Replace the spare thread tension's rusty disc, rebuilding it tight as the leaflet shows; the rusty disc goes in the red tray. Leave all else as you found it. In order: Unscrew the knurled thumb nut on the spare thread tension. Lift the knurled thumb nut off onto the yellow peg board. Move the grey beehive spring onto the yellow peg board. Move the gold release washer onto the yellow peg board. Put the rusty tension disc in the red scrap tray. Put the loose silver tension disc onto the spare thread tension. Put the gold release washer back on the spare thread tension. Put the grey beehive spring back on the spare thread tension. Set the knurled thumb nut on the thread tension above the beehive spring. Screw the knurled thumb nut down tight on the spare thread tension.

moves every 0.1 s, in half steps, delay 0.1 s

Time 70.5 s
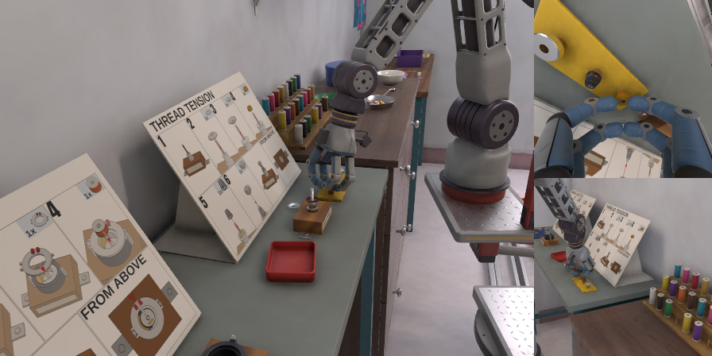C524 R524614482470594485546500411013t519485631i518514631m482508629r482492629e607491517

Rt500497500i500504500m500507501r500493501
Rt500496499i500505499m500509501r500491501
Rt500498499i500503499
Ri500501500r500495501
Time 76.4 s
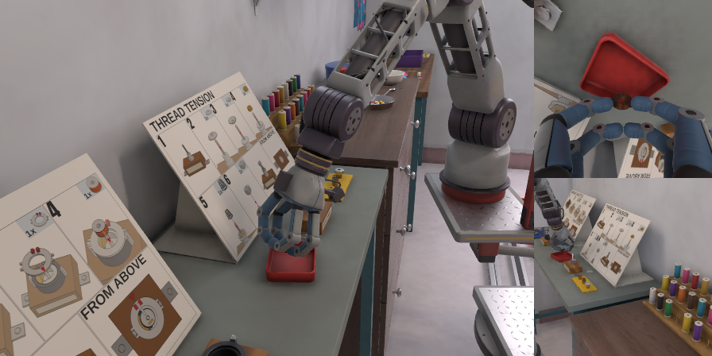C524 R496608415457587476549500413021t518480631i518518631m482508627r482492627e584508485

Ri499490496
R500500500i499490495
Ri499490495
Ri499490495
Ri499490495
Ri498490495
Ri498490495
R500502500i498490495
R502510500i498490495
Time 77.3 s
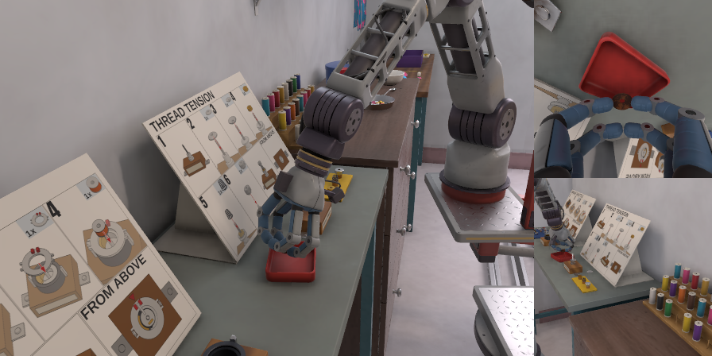C524 R496608415456587476549500413021t518481631i518518632m482508627r482492627e584508485

R504520500i498490495
R502526500500498500500i498490495
R500530500i498490495
R500526500i498490495
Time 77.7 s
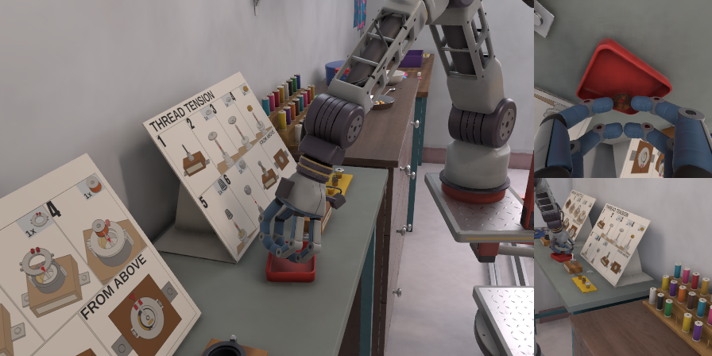C524 R496613415457587475550500413021t518481631i518518632m482508627r482492627e582509484

R500516500i498490495
R500506500i498490495
Ri498490494
Ri498489494
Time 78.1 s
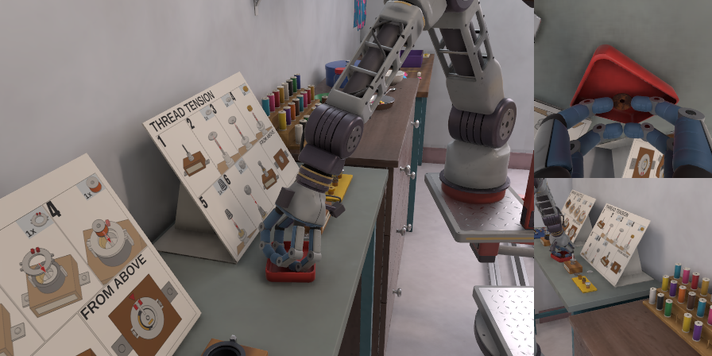C524 R496616415457587475550500413021t518481631i518518632m482508627r482492627e581510483

R500500500i498490495
Rt500505497i498492496
Rt500502499i499497499
Rt500499500i500501500
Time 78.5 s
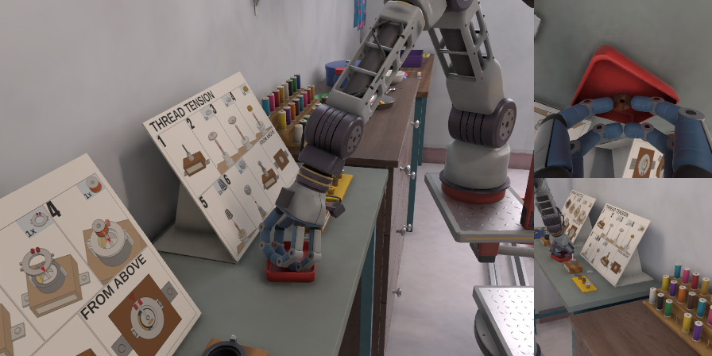C524 R496616415457587475550500413021t518481631i518518631m482508627r482492627e581510483

Rm500501500r500499500
Rt500498500i500502500m500502500r500498500
Rt500498500i500503500m500507501r500493501
Rt500497499i500505499m500511502r500489502
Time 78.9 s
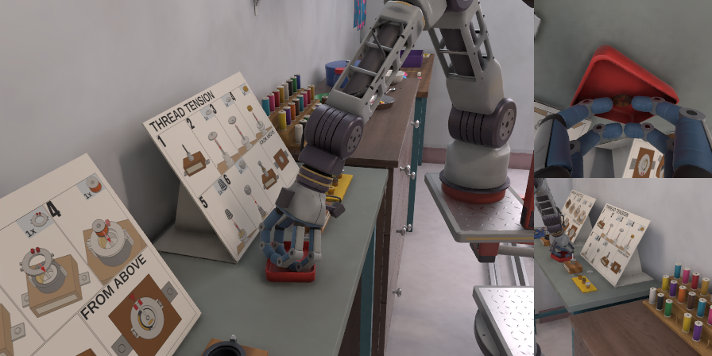C524 R496616415457587475550500413024t518479631i518519631m482509627r482490627e581510483

Rt500499500i500503500m500510503
Ri500500499r500493502
Rt500502500r500497501
R500494500t501499500i500501500m500503501r500496501
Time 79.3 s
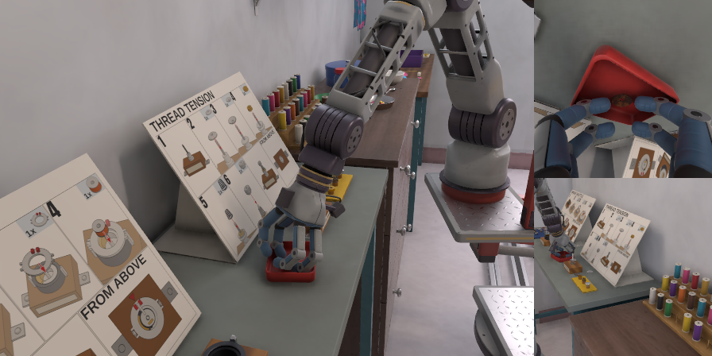C524 R496616415457587475550500413028t518478631i518522631m482520630r482480630e581510483

R500486500i500501500
R500478500
R500472502
R500460514500506498500m500501500
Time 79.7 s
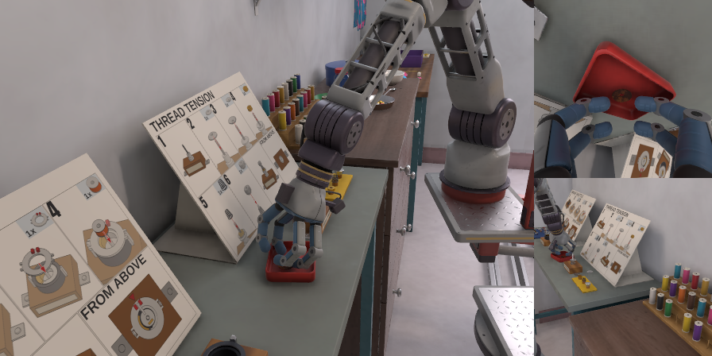C524 R496612415457587475550500413029t519477631i518523631m482522631r482477630e583509484

R501450528500512496500
R502452549501520494500
R504462567501528490500
R505472575501532488500
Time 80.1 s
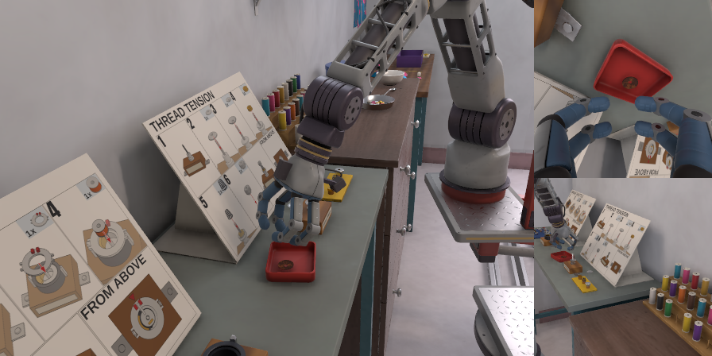C524 R497603423457588480540498408030t519477631i518523631m482523631r482477630e587504491

R505480577501532490500
R505486575501532492500
R505490575501532492500
R505494575503532492500
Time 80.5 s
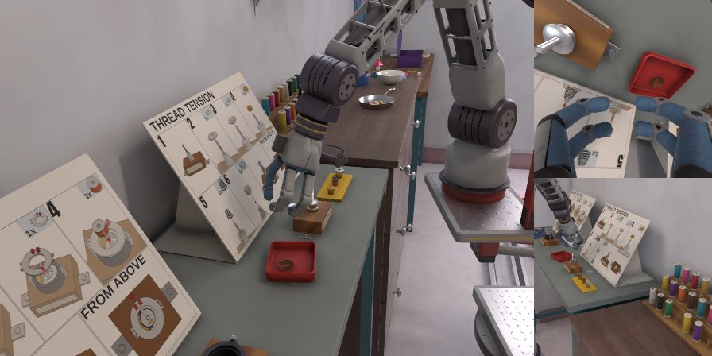C524 R498599440460591490516496401030t519477631i518523631m482523631r482477630e590500497

R507500577503534492500
R507504575503534494500
R507510575502532496500
R507516575502532496500
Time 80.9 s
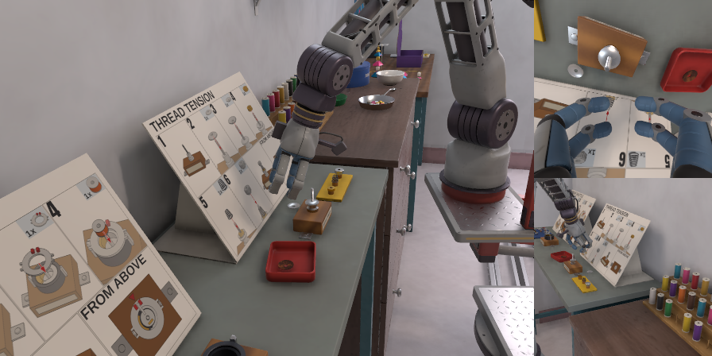C524 R500599456463593501492497400030t519477631i518523631m482523631r482477630e592498503

R507524575504532497500
R508540569504530498500
R507552559502526498500
R504550537502516500500
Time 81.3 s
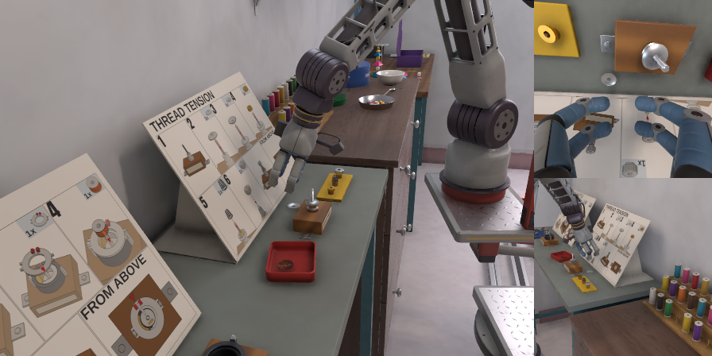C524 R501606472466594510469499405030t519477631i518523631m482523631r482477630e591498505

R502536516502508500500
R502518504
hold
hold
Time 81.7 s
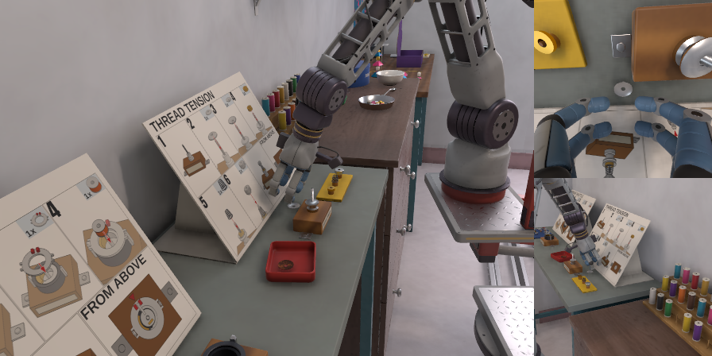C524 R502613476467593513464500407030t519477631i518523631m482523631r482477630e589499504

hold
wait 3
R500508498i500501500m500501500
R500516498
R500522498
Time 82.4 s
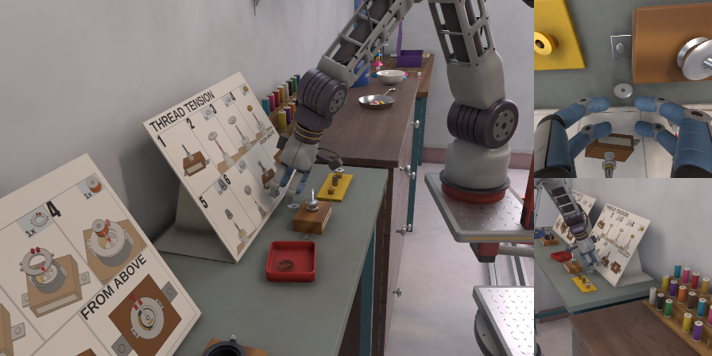C524 R502614476467593513464500407030t519477631i518523631m482523631r482477630e588499504

R500522498
R500518500
R500512500
R500508500
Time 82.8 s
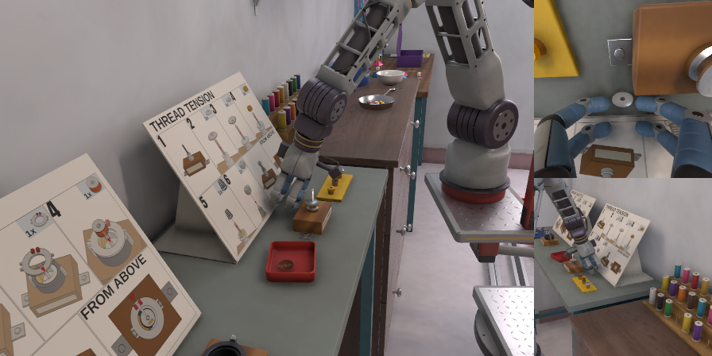C524 R502618476467593513464500407031t519477631i518524631m482524631r482477630e586500503

hold
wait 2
Rt500504500i500496500m500496500r500503500
Rt500505500i500495500m500495500r500505500
Ri500495500m500495500
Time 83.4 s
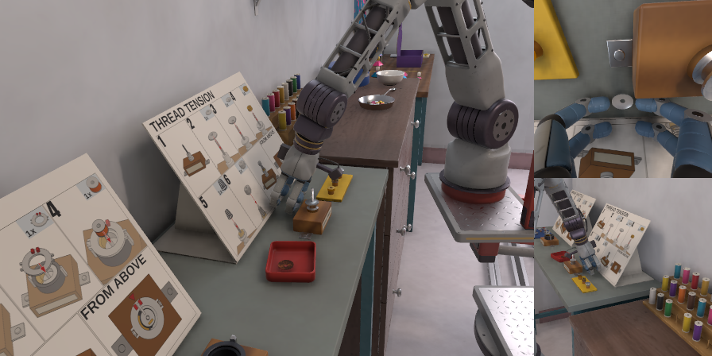C524 R502619475467593513464500407027t519479631i518522631m482522631r482478630e586500502

Rt500503500i500495500m500495500r500505500
Ri500495500m500495500r500505500
Rt500498500i500500499m500495500
Ri500500499m500495500r500505500
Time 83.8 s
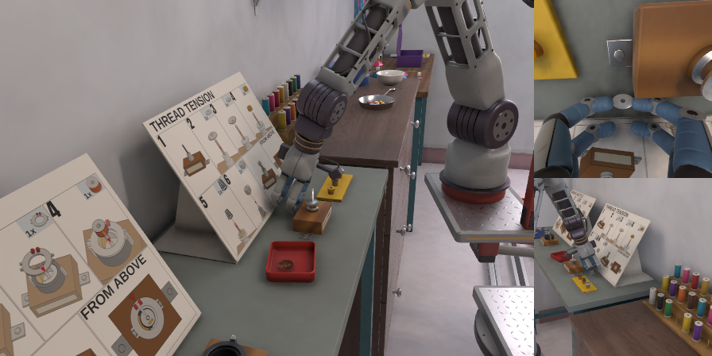C524 R502618475467593513464500407021t519481631i518519631m482516631r482484630e586500502

Rm500495500r500505500
Rm500495499r500505500
Rm500495499r500505500
Rm500495500r500505500
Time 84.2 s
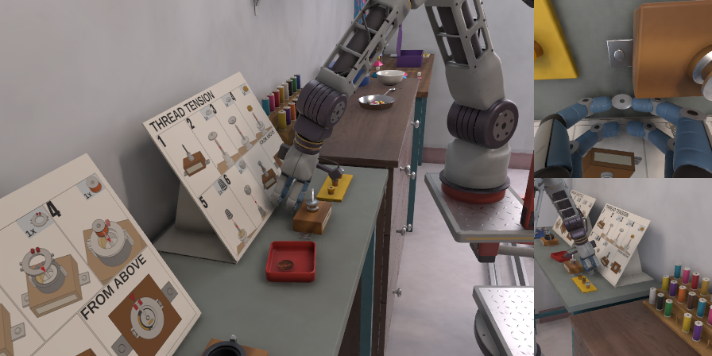C524 R502619476467593513464500407023t519479631i518519630m482510631r482490630e586500502

Rm500495500r500505500
Rt500503499i500499500m500500501r500501500
Rt500506498i500495498m500497498r500503498
Rt500504500i500499500m500498500r500502500
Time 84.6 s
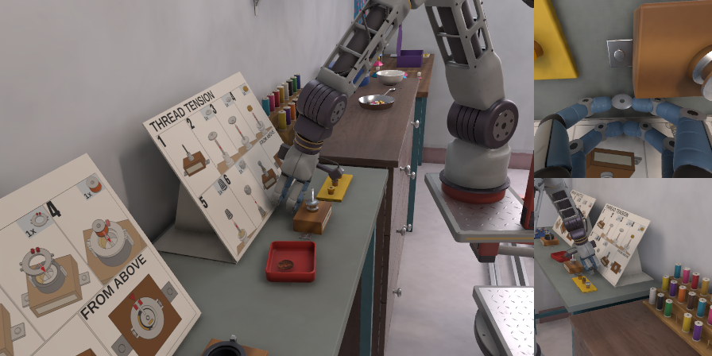C524 R502619476467593513464500407022t519481631i518518630m482507631r482493631e586500502

Ri500498499m500498499r500502499
Rt499505499i500495498m500495498r500505498
Rt499506497i500491496m500492495r500508495
Rt500507496i500490495m500492495r500508495
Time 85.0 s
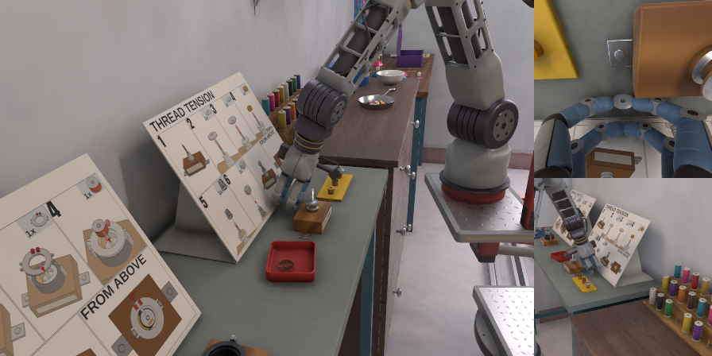C524 R502618476467594513464500407021t518482631i518519631m482506631r482494631e586500502

R500502500m500492495
hold
hold
hold
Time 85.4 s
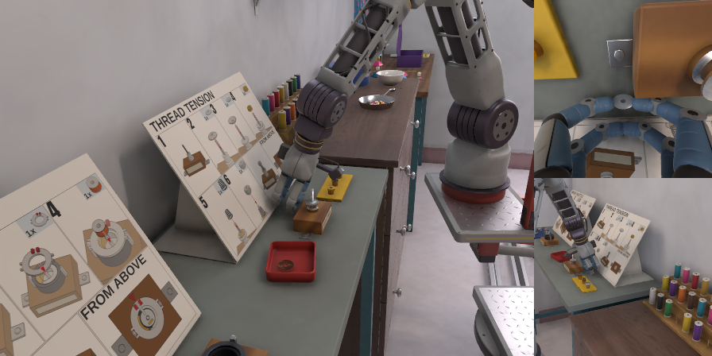C524 R502618475467594513464500407021t519482631i518519631m482506630r482494630e586500502

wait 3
R500498500
R500494500
R500486500
R500476500
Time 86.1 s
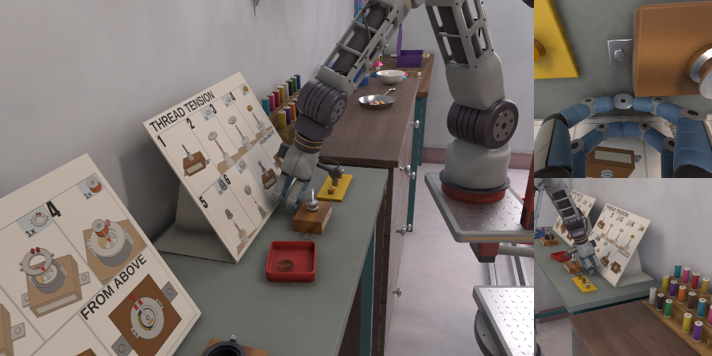C524 R502617476467594513464500407021t519482631i518519631m482506630r482494630e587500503

R500456496500496500500
R503438488500488498500
R509424473498468496500
R515422459499450494500
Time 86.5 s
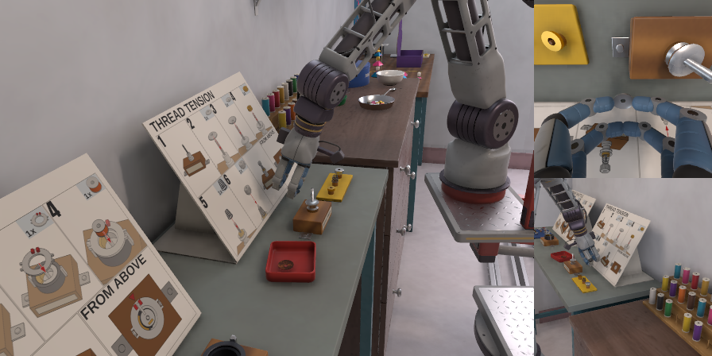C524 R503605473467594509475500403021t519482631i518519631m482506630r482494630e593497506

R520436452498438496500
R521458446498434498500
R522474446498434500500
R524488447498434502500
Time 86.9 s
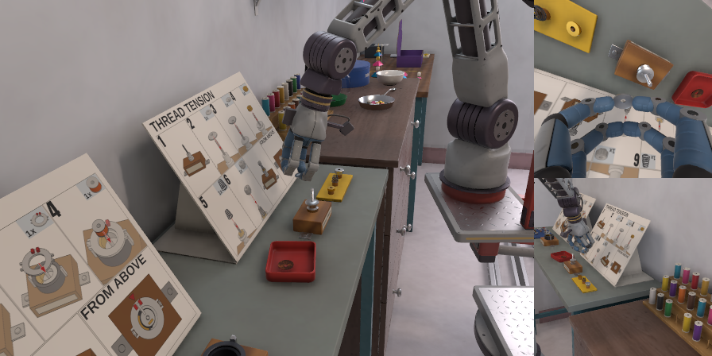C524 R508594461468595493522500402021t519482631i518519631m482506630r482494630e600494509

R524504454498442504500
R518516466499456506500
R510516481500476504500
R503512494
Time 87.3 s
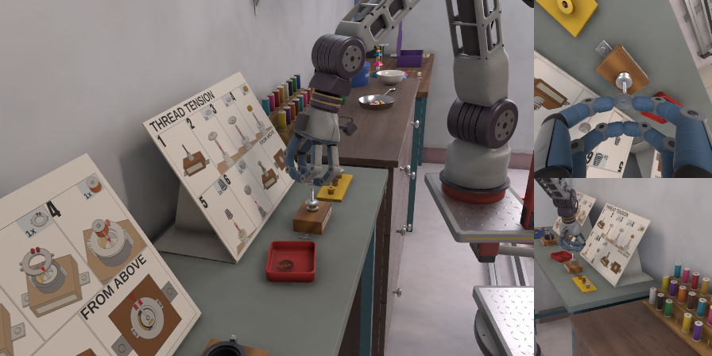C524 R512596453469594482552501415021t519482631i518519631m482506630r482494630e601494508

R500506500
R500502500498500500500
hold
hold
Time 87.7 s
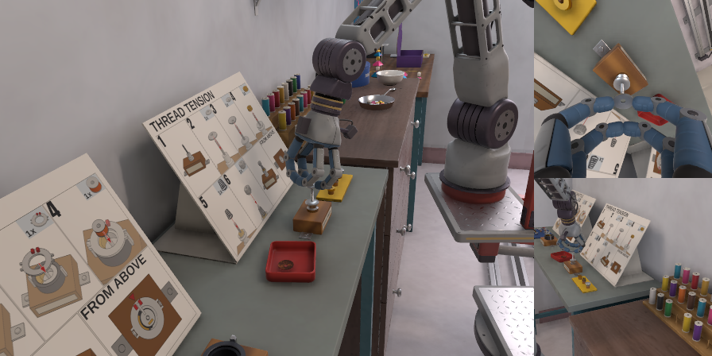C524 R511597453470593481553500415021t519482631i518519631m482506630r482494630e600494508

hold
R500504502
R500510502
R500512502
R500512500
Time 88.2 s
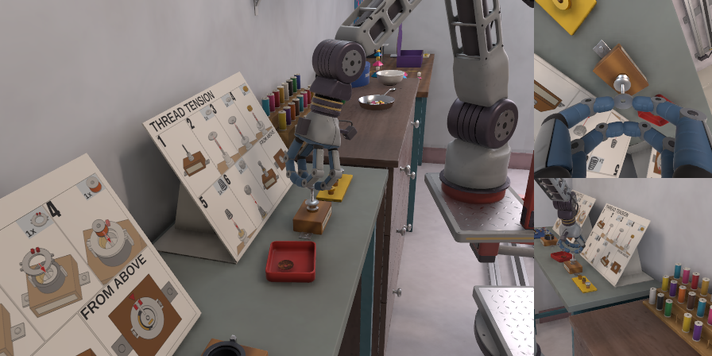C524 R511598453470593481553500415021t519482631i518519631m482506630r482494630e600494508

R500512500
R500512500
R500510500
R500510500
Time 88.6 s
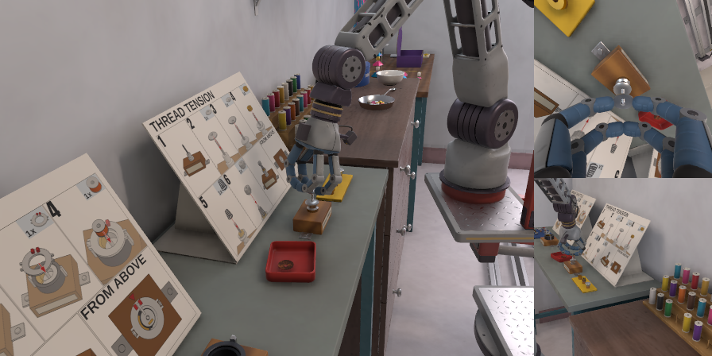C524 R511601453470593481553500415021t519482631i518519631m482506630r482494630e599494507

R500512500
R500512500
R500512500
R500512500
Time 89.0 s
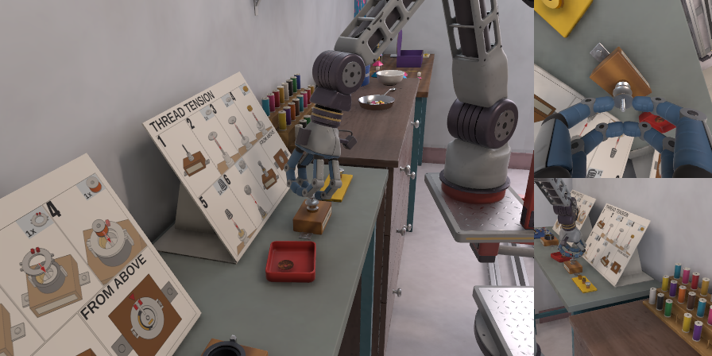C524 R511603453470593481553500415021t519482631i518519631m482506630r482494630e598495507

R500512500
R500510500
hold
hold
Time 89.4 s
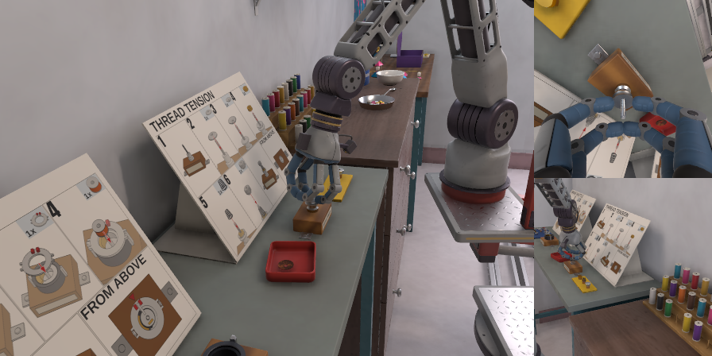C524 R511606453470593481553500415021t519482631i518519631m482506630r482494630e597495506

hold
Rt500504498i500494497m500495497r500505497
Rt500501499i500498499m500499499r500501499
R500502500502498500500t500499500i500501500m500501500r500499500
hold
Rt500498500i500502500m500501500r500499500
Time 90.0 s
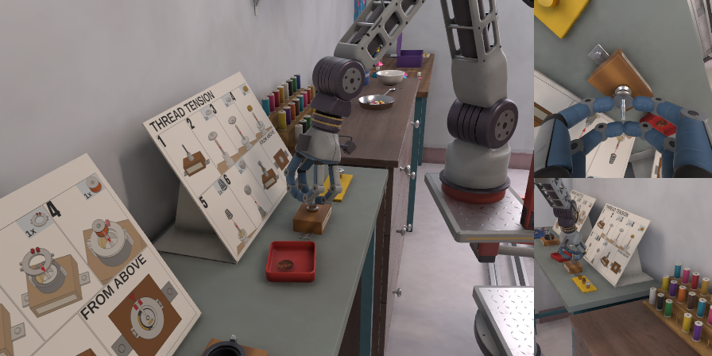C524 R511606453470594482553501415024t519481631i518521631m482508631r482492631e597495506

Rt500498500r500499500
Rt500496500i500504500m500505500r500495500
Rt500495500i500507500m500511500r500489500
Rm500514500r500486500
Rt500499500i500503500
Rt500501500
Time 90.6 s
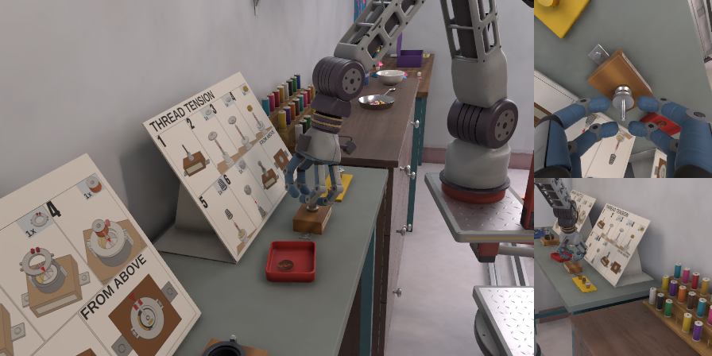C524 R511606453470594482553501415035t519476631i518527631m482518631r482481630e597495506

R500498500i500498500
R500492500
R500482500i500497500
R500470500i500497500
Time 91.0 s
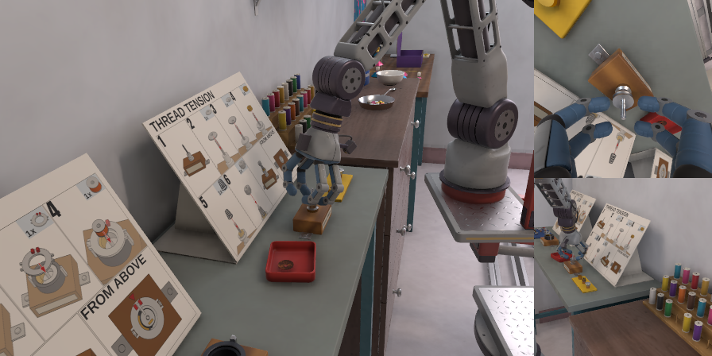C524 R511605453470594482553501415032t519477631i518526631m482522631r482478631e597495507

R500464500i500497500
R505466511
R511472527500502498500
R522482551500504498500
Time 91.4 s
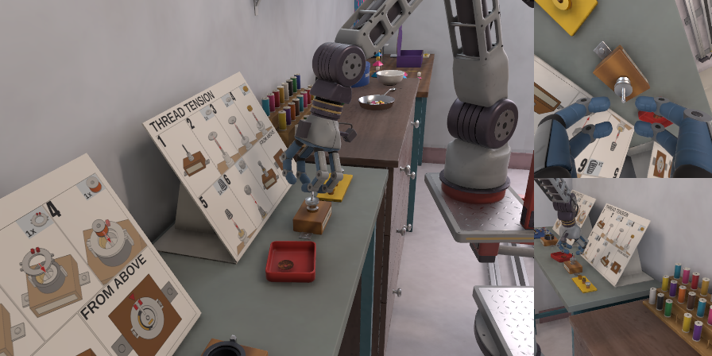C524 R512598455470594482553501415029t519477631i518523631m482522631r482478631e602493510

R530494570500506498500
R537508581500508498500
R536520583500508498500
R533532574502506498500
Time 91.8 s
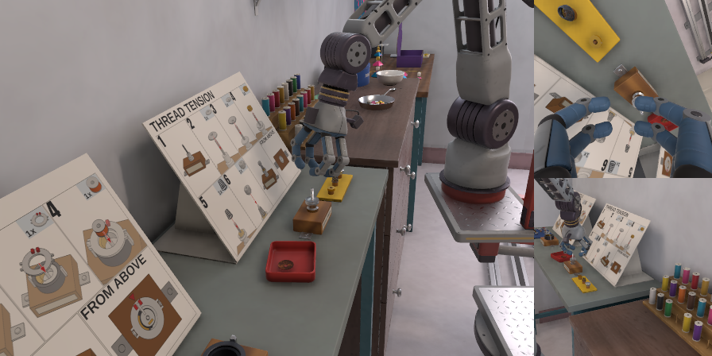C524 R519598470470594483549500413029t519477631i518522631m482522631r482478631e611490517

R527542562502504498500
R517542540
R510532519
R503520506
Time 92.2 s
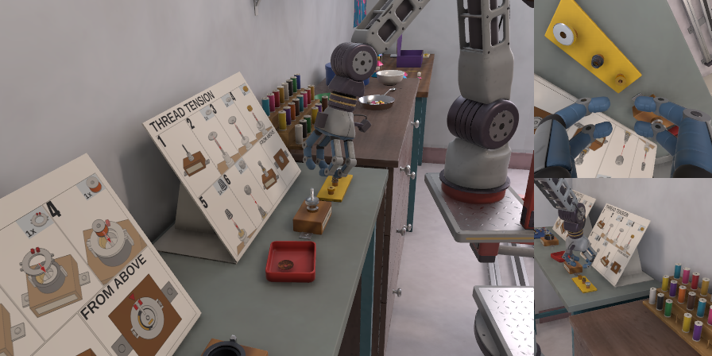C524 R524606481471594484547500412029t519477631i518522631m482522631r482478631e611490519

hold
hold
hold
hold
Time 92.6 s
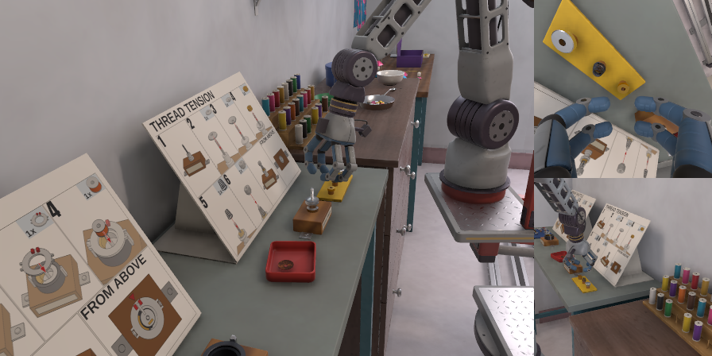C524 R524607482471594484547500412029t519477631i518522631m482522631r482478631e611490519

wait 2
R500508498t500502500i500497500m500497500r500502500
R500514498t500500499i500499500m500499500r500501500
R502522500500502500500t500503498i500496498m500496498r500504498
R502526500t500501500i500499500m500499500r500501500
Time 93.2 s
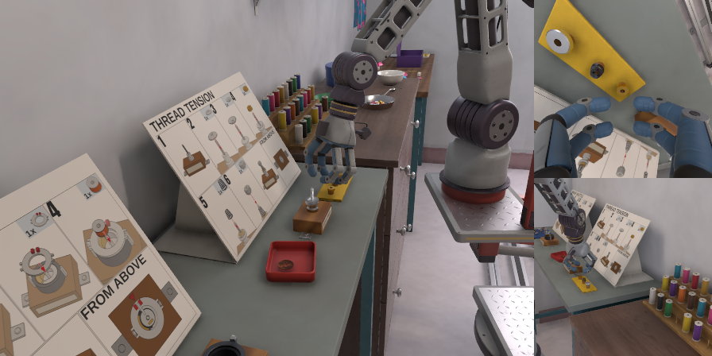C524 R524610482471594485546500411026t519478630i518521630m482520630r482479630e609490518

R502526500
R502518502t500501500i500497499m500497499r500502499
Rt500501500i500499500m500499500r500501500
R500502500
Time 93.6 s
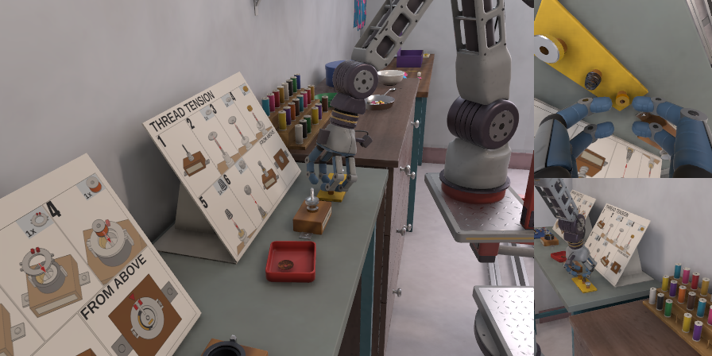C524 R524614482471594485546500411022t519480630i518518630m482518630r482481629e607491517

Rt500502499i500497499m500497499r500504499
Rt499500500i500500501m500500501r500500501
Rt500502499i500497499m500497499r500503499
Rt500502501i500498501m500499501r500501501
Rt500504501i500496501m500496501r500504501
R498500500500498502500t500504501i500496501m500496501r500504501
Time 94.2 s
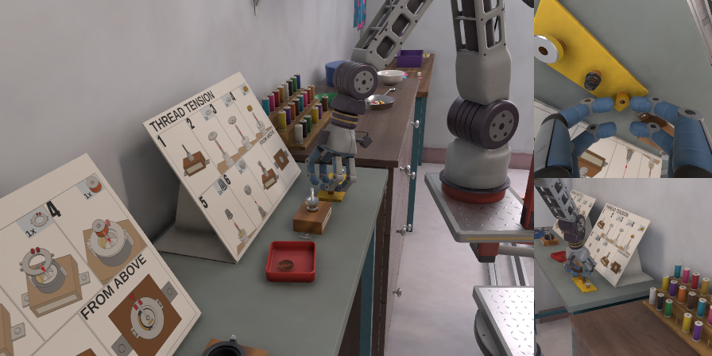C524 R524614482471594485546500411016t519483630i518515631m482516630r482484630e607491517

Rt500504500i500495500m500495500r500505500
R500500500t500504500i500496500m500495500r500505500
Rt500500499i500498498m500499499r500501499
Rt500502498i500495497m500497498r500503498
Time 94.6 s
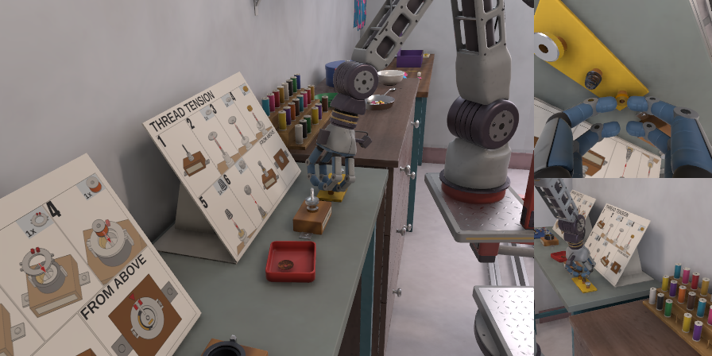C524 R524614482470594484547500412012t519485631i518513632m482511631r482489630e607491517

Rt500504497i500491495m500495496r500505496
Rt500505497m500494497r500506497
Rt500507497i500490496m500494498r500506498
hold
